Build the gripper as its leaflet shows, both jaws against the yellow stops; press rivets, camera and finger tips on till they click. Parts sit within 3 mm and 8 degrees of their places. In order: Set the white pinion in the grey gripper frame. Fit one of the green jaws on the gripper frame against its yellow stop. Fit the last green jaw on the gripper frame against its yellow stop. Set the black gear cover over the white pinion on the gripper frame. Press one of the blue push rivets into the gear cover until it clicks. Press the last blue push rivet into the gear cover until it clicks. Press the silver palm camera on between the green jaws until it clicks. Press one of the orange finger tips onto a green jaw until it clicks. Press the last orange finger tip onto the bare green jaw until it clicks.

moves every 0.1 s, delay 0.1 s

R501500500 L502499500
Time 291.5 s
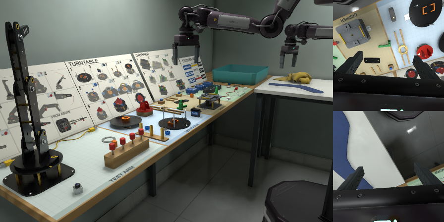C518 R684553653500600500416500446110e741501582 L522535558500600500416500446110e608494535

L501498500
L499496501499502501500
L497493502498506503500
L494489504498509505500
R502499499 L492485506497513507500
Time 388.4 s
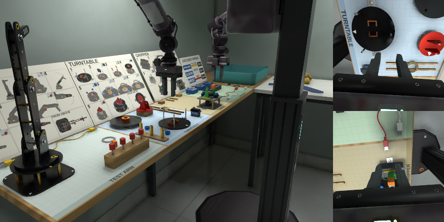C518 R570563604500600500584500445029e623460648 L498565522500600500422500562033e481457458

R522499536 L470504455500505500500e520505450
R520499531 L469504454500505500500e521501454
R514500523 L470504454500505500500
R510500515 L470503456500505501500
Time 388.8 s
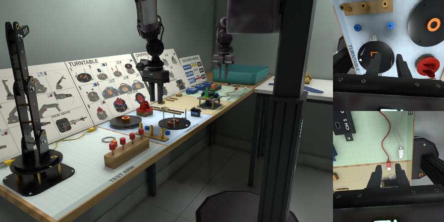C518 R580563621500600500584500445029e641458644 L483567499501600501427500569033e491457437

L470503456500505501500
L470504455500505500500
R501500500 L470504455500505500500
R501500500 L470503455499506500500
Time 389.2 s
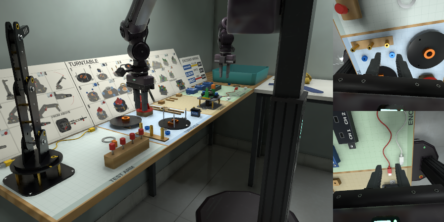C518 R581563623500600500584500445029e643458643 L471569482500600501432500573033e500458425

L471503455499506500500
L472504457500505501500
L475511463500504501500
L480519471500503500500
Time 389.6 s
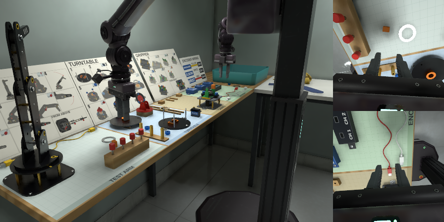C518 R581563623500600500584500445029e643458643 L458571462500600501438500579033e503458423

L489521484
L498517495
L501509500
L502502501500500501500
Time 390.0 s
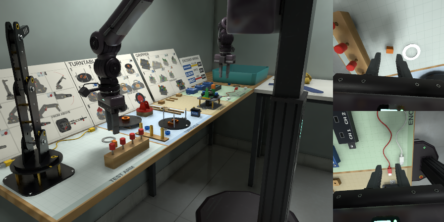C518 R580563623500600500584500445029e643458643 L453580456501600500440500580033e500460426

L502499500
hold
hold
hold
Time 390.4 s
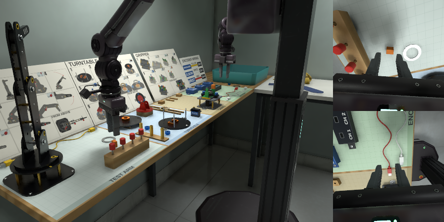C518 R581563623500600500584500445029e643458643 L454580456500600500440500580033e500460426

R501500501 L501499501
L502499502
hold
R501500500 L501499500
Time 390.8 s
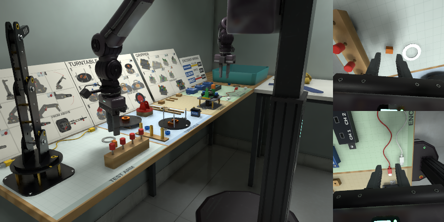C518 R581563623500600500584500445029e643458643 L454580456500600500440500580033e500460426

hold
hold
L500506500
L500513501
L500517501
